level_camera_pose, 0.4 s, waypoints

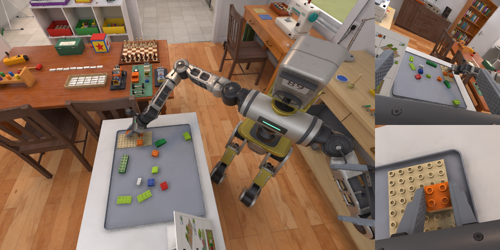R -323 829 585, -70 71 -9, -14 0 99, 30. L 389 438 137, -99 7 14, 11 -32 94, 110. Base. Camera 869, 1 79 61, 100 -2 0
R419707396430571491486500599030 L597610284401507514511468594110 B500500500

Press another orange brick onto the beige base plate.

R419708396430571491486500599000
